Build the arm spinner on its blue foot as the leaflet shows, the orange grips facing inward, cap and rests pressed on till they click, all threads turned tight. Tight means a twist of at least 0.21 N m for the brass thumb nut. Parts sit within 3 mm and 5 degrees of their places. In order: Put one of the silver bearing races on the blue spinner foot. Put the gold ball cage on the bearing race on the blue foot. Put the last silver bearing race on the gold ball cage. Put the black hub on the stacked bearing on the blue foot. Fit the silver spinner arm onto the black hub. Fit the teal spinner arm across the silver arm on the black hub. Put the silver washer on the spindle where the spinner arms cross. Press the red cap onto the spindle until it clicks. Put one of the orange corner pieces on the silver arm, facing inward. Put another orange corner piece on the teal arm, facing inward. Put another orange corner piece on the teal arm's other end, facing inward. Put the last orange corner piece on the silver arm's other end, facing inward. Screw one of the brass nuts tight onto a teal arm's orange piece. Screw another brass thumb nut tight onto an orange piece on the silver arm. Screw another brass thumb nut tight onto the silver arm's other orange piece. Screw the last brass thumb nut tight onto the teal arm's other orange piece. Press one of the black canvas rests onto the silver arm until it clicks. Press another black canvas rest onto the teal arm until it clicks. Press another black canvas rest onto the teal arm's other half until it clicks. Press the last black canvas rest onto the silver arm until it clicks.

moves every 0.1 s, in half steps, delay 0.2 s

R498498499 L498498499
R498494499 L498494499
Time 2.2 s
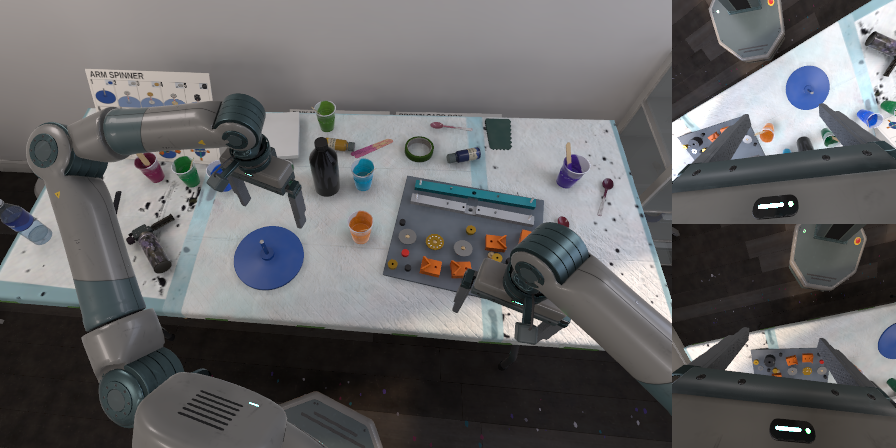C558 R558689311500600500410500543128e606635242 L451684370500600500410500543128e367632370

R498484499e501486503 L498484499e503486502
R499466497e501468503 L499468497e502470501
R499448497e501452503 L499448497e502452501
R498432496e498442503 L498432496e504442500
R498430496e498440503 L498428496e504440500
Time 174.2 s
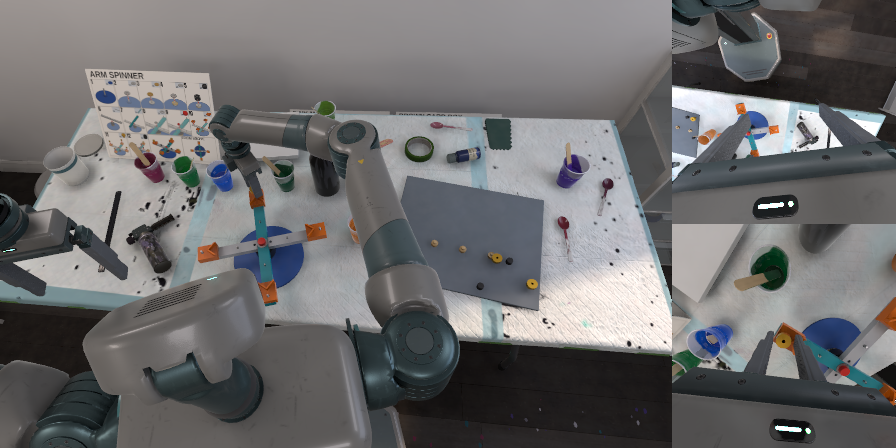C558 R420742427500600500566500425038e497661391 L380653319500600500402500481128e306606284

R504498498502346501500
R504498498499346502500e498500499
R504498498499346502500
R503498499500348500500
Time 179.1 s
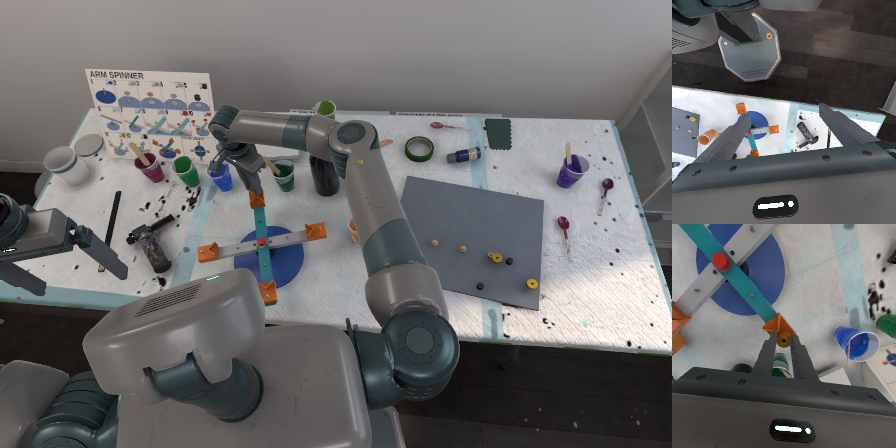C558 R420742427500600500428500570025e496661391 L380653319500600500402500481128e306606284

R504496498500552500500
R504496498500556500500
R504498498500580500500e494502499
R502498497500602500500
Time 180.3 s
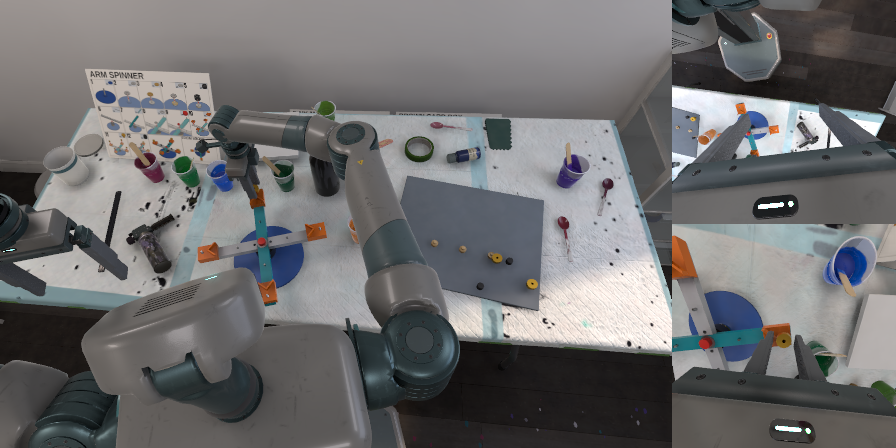C558 R420742427500600500505500600038e496661391 L380653319500600500402500481128e305605284

R501496498500374500500
R501496498499356502500e494498499
R501496498499350502500
R504498498500348500500
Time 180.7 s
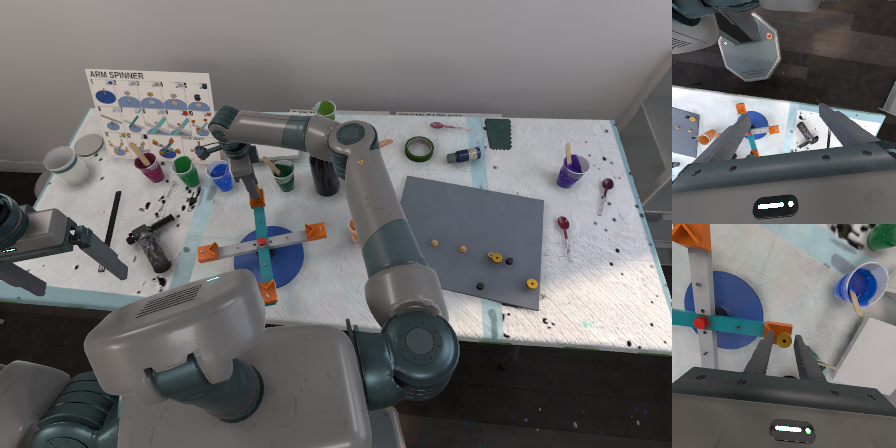C558 R420742427501600500461500592038e496661391 L380653319500600500402500481128e306606284

R504498498500348500500
R503498499500346500500e497500498
R503498499500346500500
R503498499500346500500
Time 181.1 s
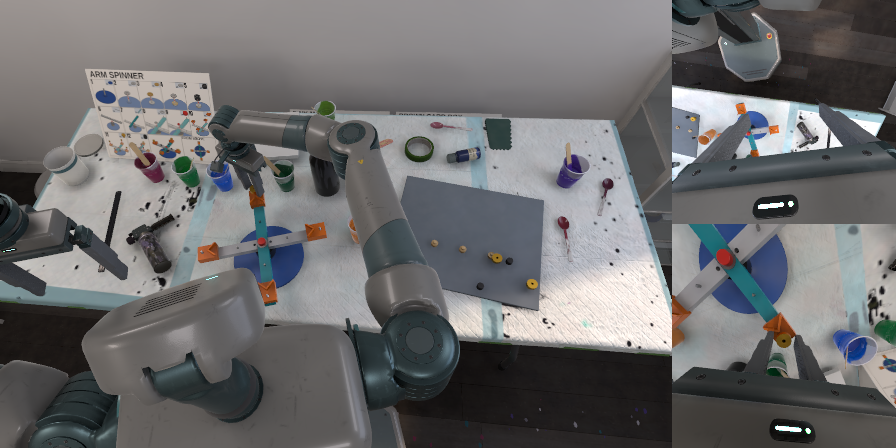C558 R420742427500600500407500536038e496661391 L380653319500600500402500481128e306605284

R501498498500346500500e492502498
R502498497500348500500
R502498497500348500500
R502498497500348500500e497502498
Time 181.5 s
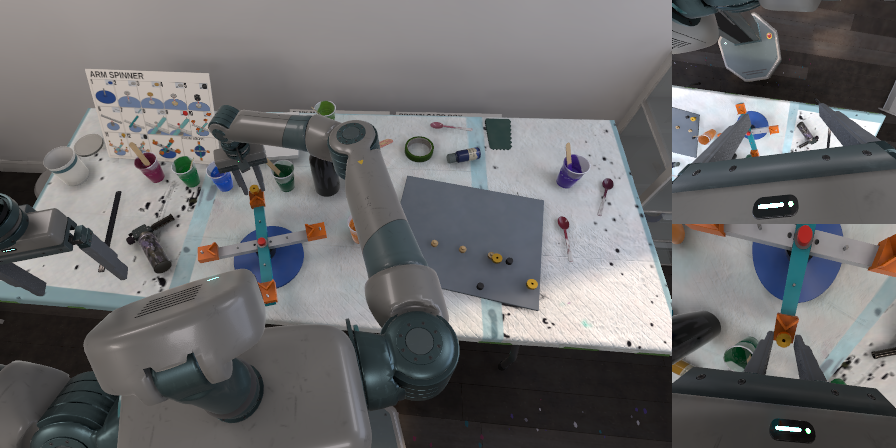C558 R420742427500600500410500456038e496661391 L380653319500600500402500481128e306605284

R503498499500346500500
R503498499500346500500e494498499
R503498499500346500500
R501498498500346500500
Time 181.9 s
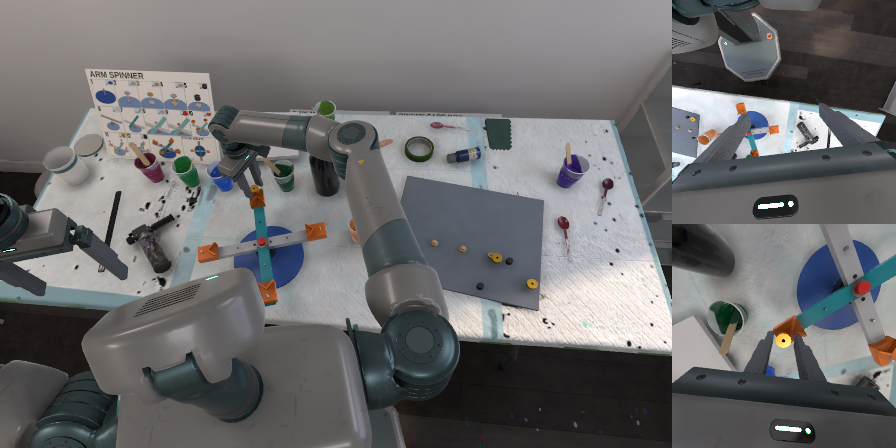C558 R420742427500600500470500405038e496661391 L380653319500600500402500481128e305605284

R501498498500348500500e497500498
R501498498500348500500
R503496499500348500500
R504496498500346500500e496496500
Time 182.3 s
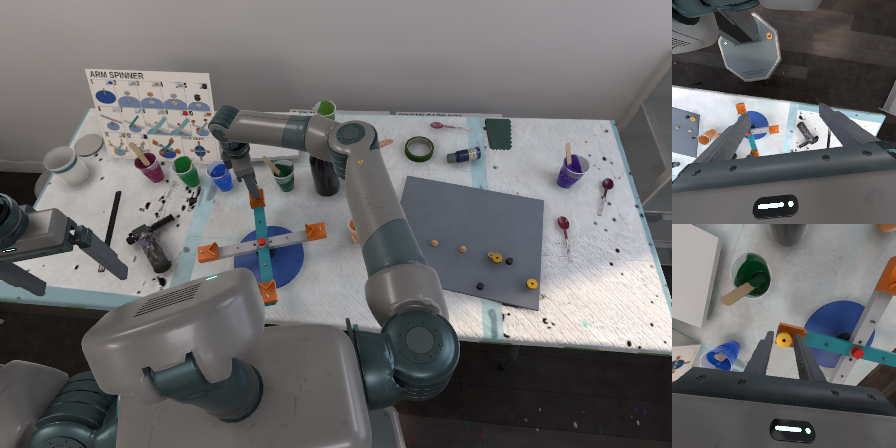C558 R420742427500600500540500409038e496661391 L380653319500600500402500481128e305605284

R504496498499346502500
R504498498499346502500
R502498497499346502500
R501500498500346500500e495502497
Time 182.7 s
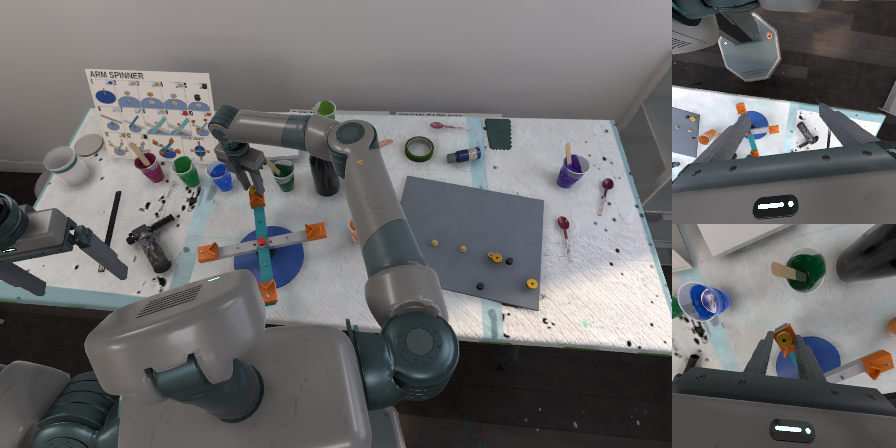C558 R420742427500600500597500477038e496661391 L380653319500600500402500481128e306606284

R501498498502348501500
R501498498502354501500
R503498499500392500500
R504498498500436500500
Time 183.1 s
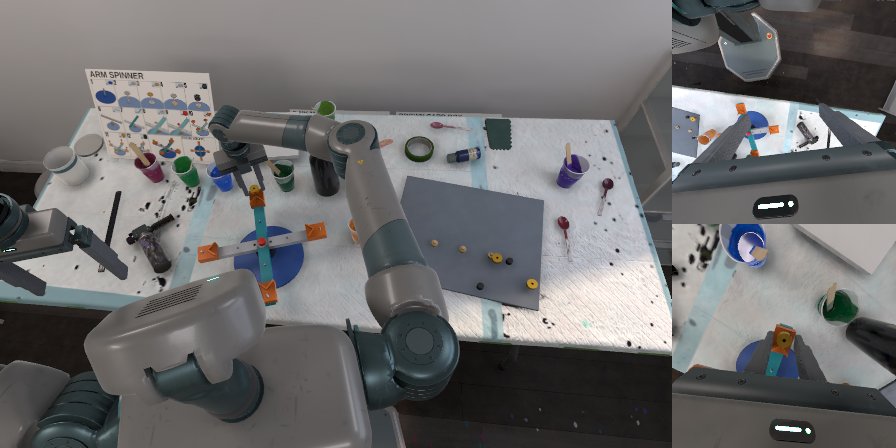C558 R420742427500600500584500555038e496661391 L380653319500600500402500481128e306606284

hold
hold
hold
hold
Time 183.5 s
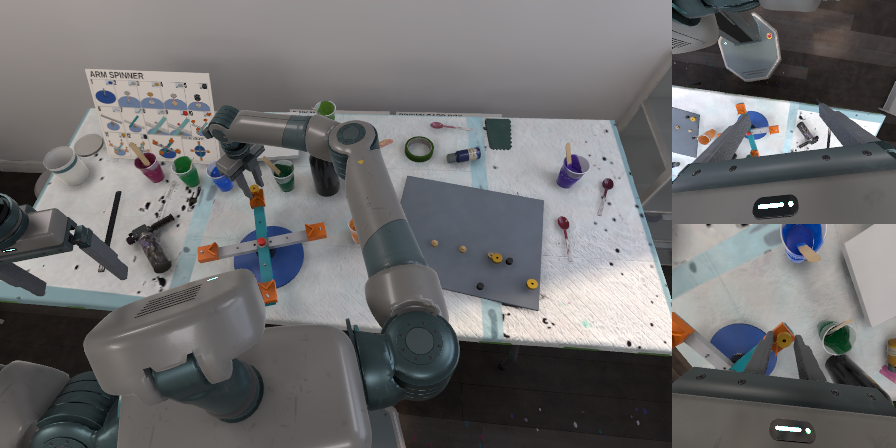C558 R420742427500600500558500581038e496661391 L380653319500600500402500481128e306606284

R503498499500500500462
hold
hold
hold
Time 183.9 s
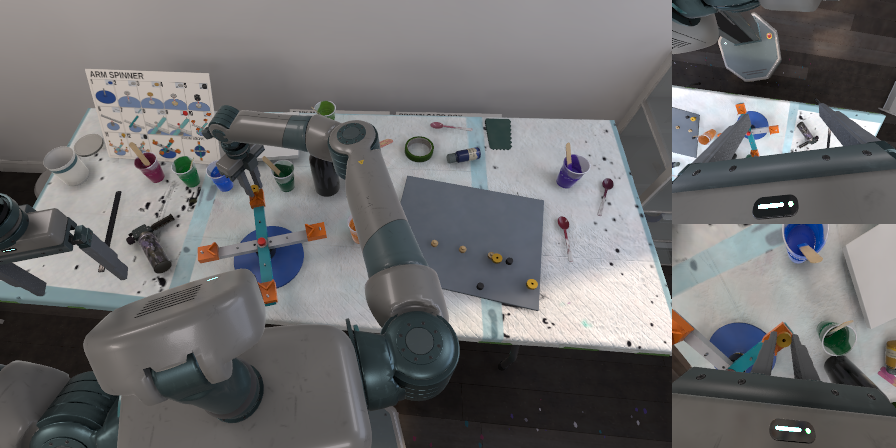C558 R420742427500600500558500582027e496661391 L380653319500600500402500481128e306606284

R503498499500508500500
R503498499500546500500e494496499
R503498499500590500500
R501496498500626500500
R501496498502644501500e496500500
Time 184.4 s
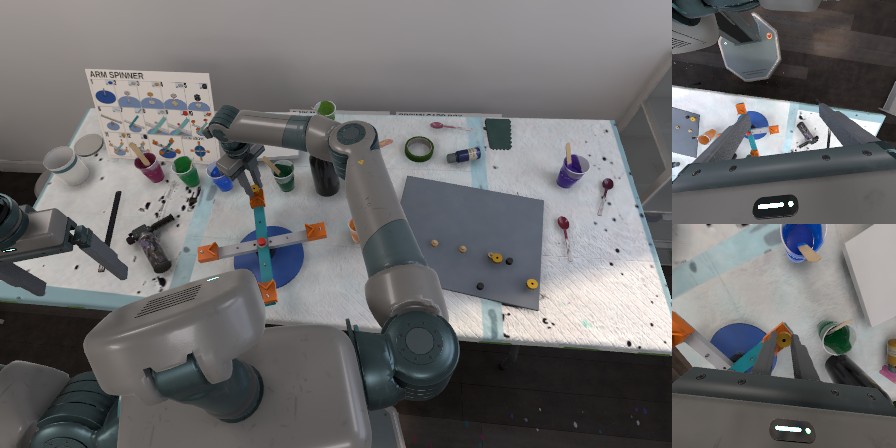C558 R420742427500600500566500575027e496661391 L380653319500600500402500481128e306606284

R501498498502650501500
R503498499502652501500
R503498499500652500500e494502499
R503498499500654500500
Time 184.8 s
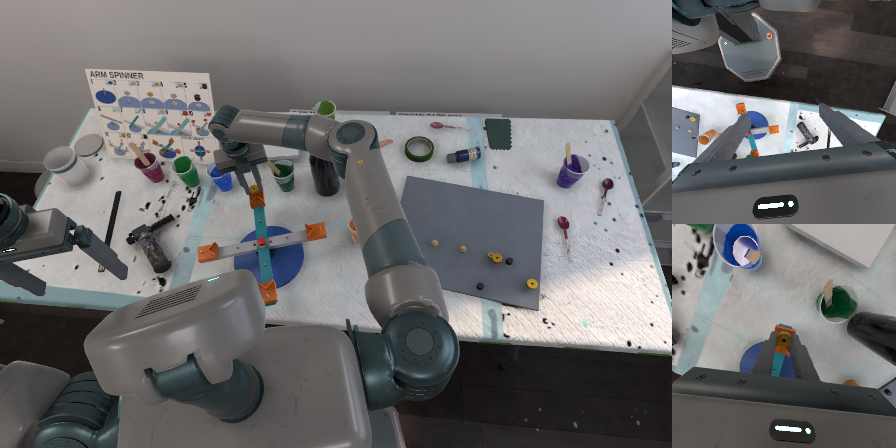C558 R420742427500600500598500520027e496661391 L380653319500600500402500481128e306606284

R503498499500654500500
R501498498500654500500e495502497
R502498497500654500500
R502498497500654500500e494498499
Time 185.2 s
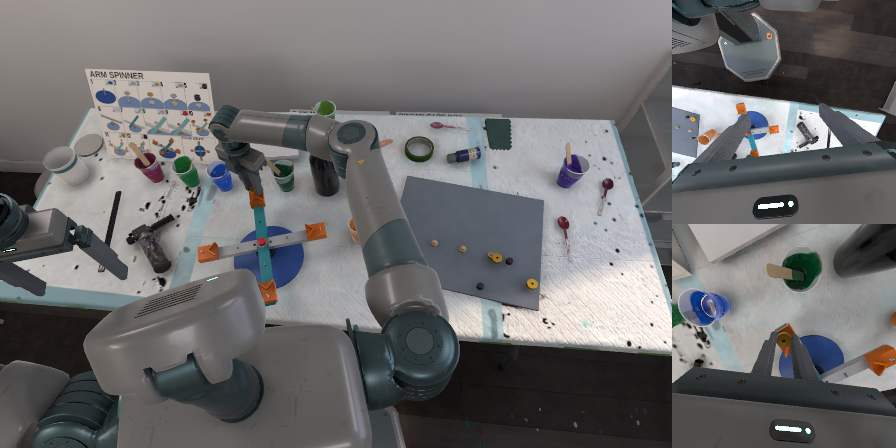C558 R420742428500600500576500435025e497661391 L380653319500600500402500481128e306606284

R502498497500654500500
R504498498500652500500
R503498499500652500500e494502499
R503498499500652500500
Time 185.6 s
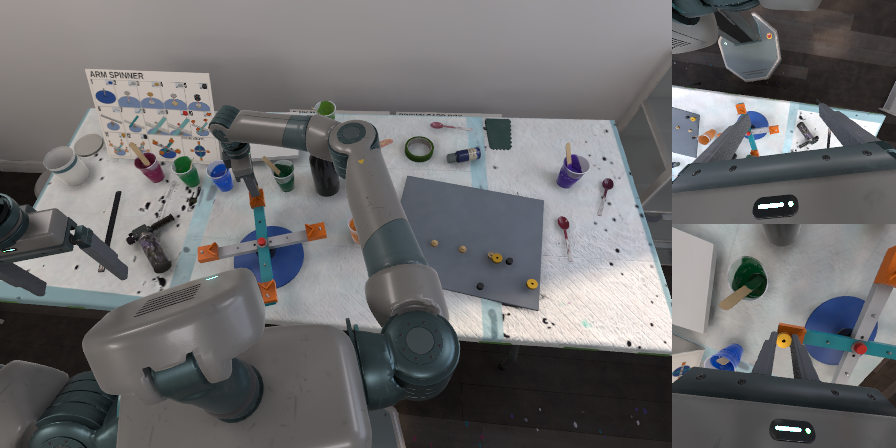C558 R420742427500600500504500400025e496661391 L380654319500600500402500481128e306606284

R503498499500654500500
R501498498500654500500e492502498
R501498498500654500500
R501498498500654500500
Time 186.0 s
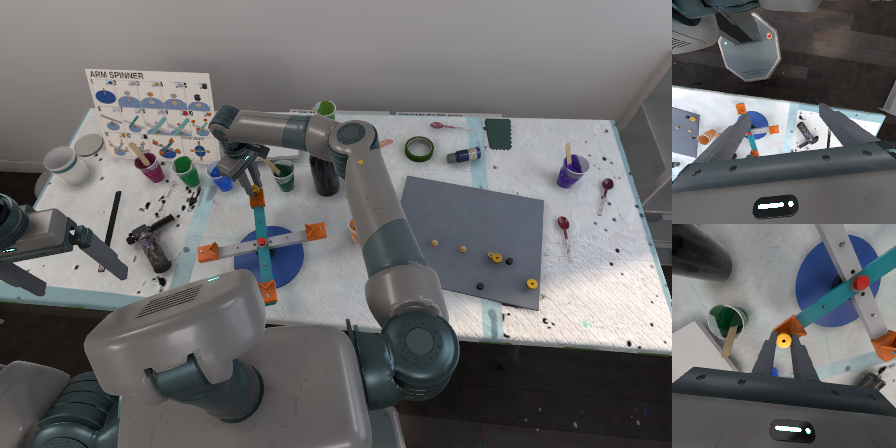C558 R420742427500600500430500428025e496661391 L380653319500600500402500481128e306606284

R503498499500654500500e497500498
R504498498502648501500
R504498498502624501500
R504498498502594501500
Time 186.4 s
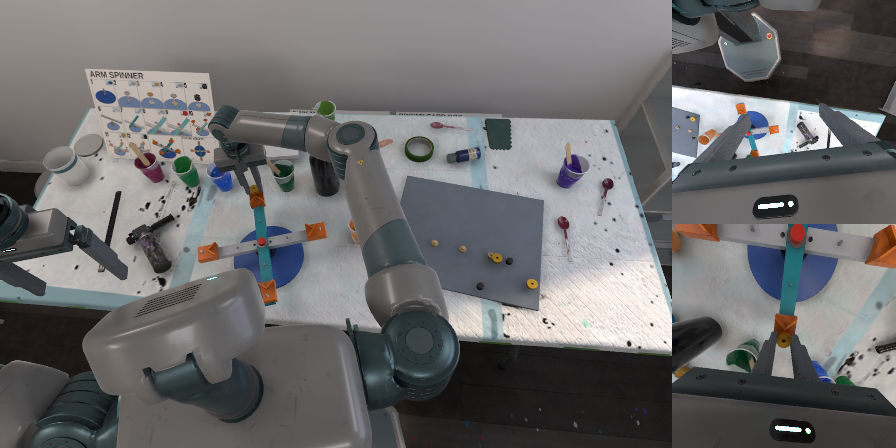C558 R420742427500600500400500502025e496661391 L380653319500600500402500481128e306606284

R501498498500570500500
R501498498500556500500
R501498498500552500500e492502498
R501498498500556500500
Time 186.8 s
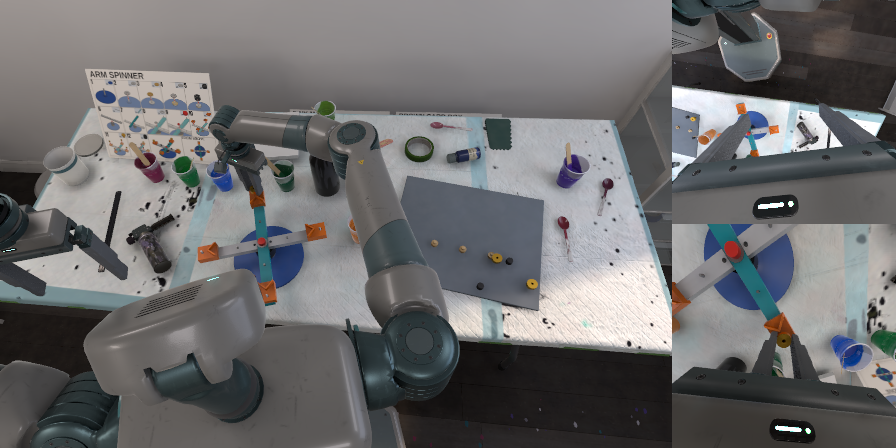C558 R420742427500600500414500552025e496662391 L380653319500600500402500481128e306606284

R504498498500582500500
R504498498500610500500e494502499
R504498498500634500500
R502498497500638500500e497500498
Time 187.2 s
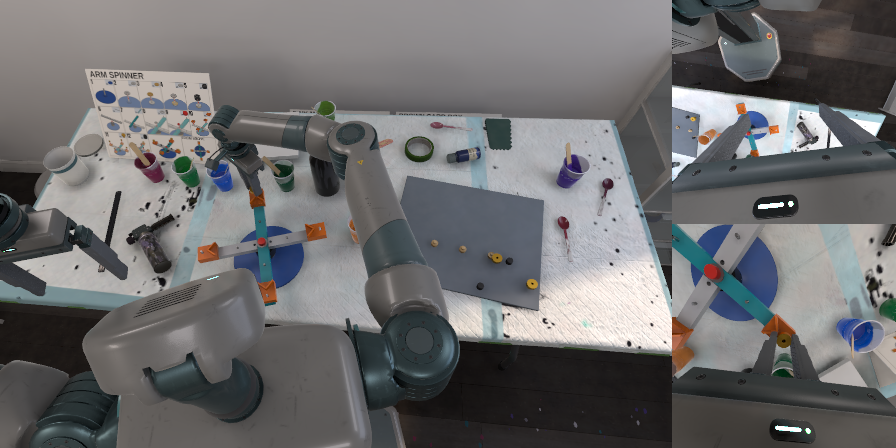C558 R420742428500600500437500578025e496662391 L380653319500600500402500481128e306605284

R502498497500606500500
R502498497500564500513
hold
hold
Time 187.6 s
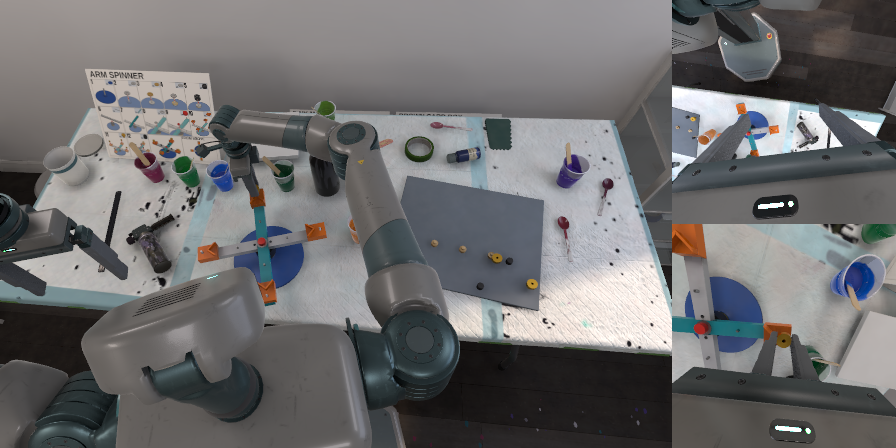C558 R420742428500600500498500600025e496661391 L380653319500600500402500481128e305605284

hold
R503498499500492500500
R503498499500454500500
R503498499502410501500e496502500
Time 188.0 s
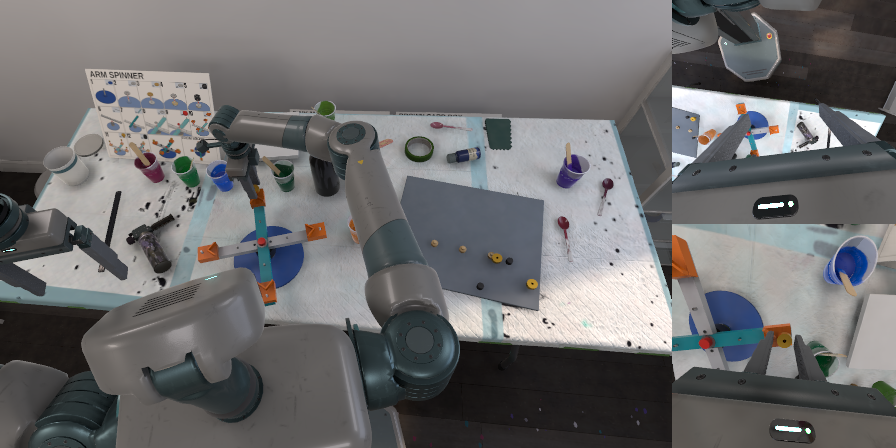C558 R420742427500600500506500600038e496661391 L380653319500600500402500481128e305605284

R501498498502374501500
R503498499500356500500e497496498
R502498497500350500500
R503498499500348500500
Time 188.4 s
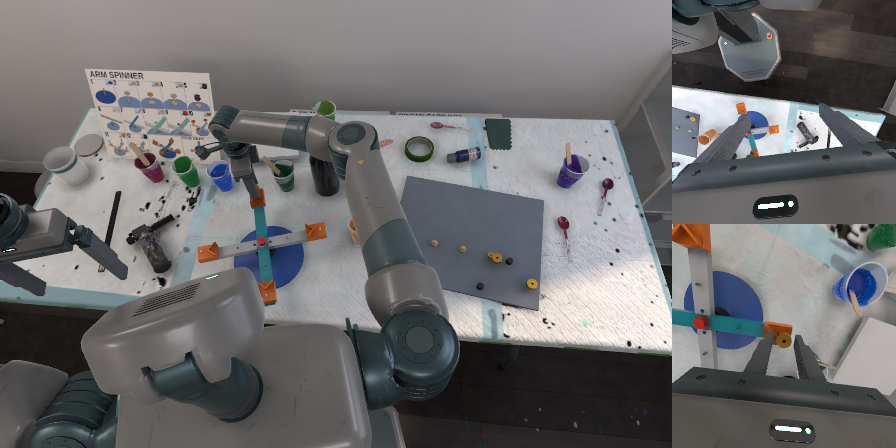C558 R420742428500600500461500592038e496661391 L380653319500600500402500481128e305605284

R501498498500348500500e494500499
R503498499500346500500
R504498498500346500500
R504496498500346500500e496498500
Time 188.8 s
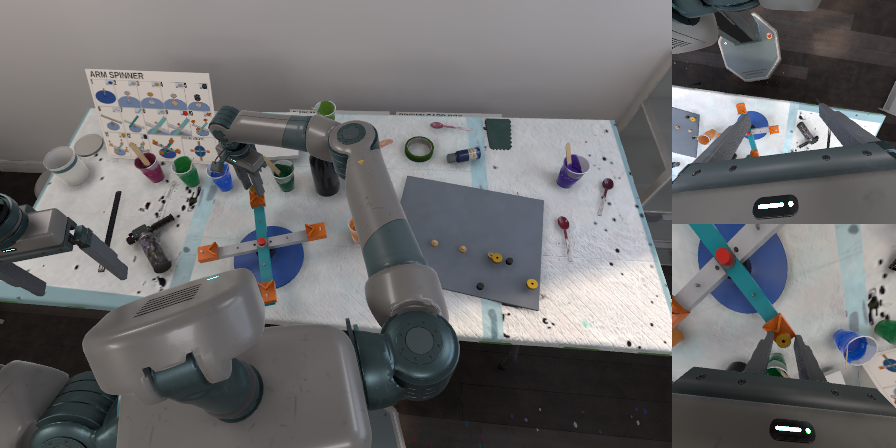C558 R420742427500600500407500536038e496661391 L380653319500600500402500481128e306606284

R504498498500348500500
R501498498500348500500
R501498498500348500500
R501498498500346500500e492502498
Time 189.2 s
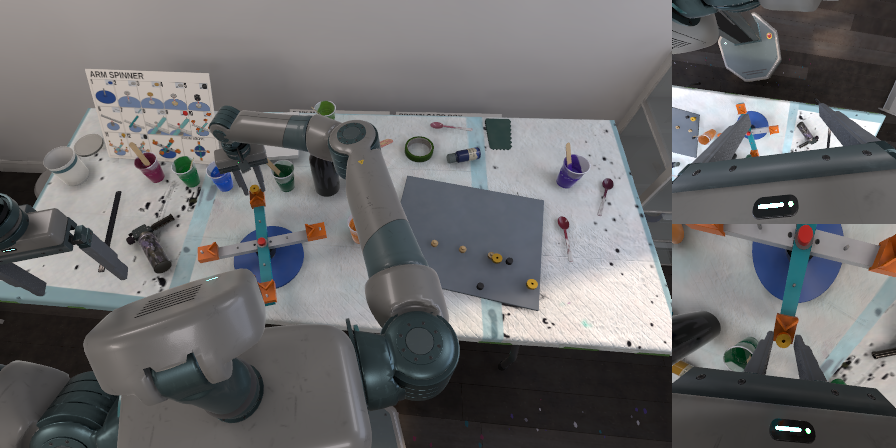C558 R420742427500600500410500456038e497661391 L380653319500600500402500481128e306606284

R503498499500346500500
R503498499500346500500
R504498498500346500500e494500499
R502498497500346500500
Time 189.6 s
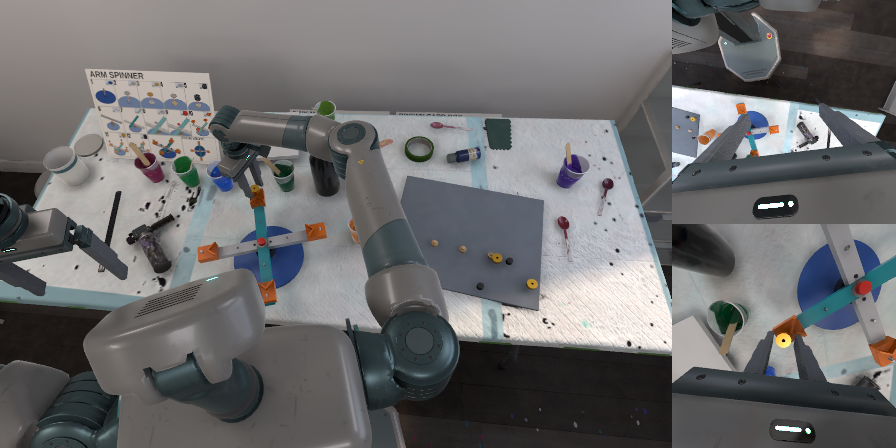C558 R420742428500600500470500405038e496661391 L380653319500600500402500481128e306605284

R501498498502346501500
R501498498502348501500e496500500
R503498499500348500500
R503496499500348500500
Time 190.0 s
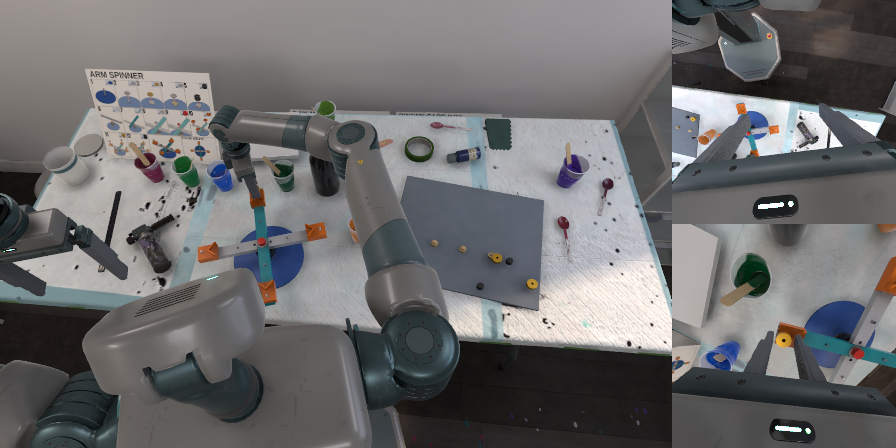C558 R420742427500600500540500409038e496661391 L380653319500600500402500481128e306605284

R504496498500346500500e496498500
R502498497500346500500
R502498497500346500500
R501498498500346500500e492502498
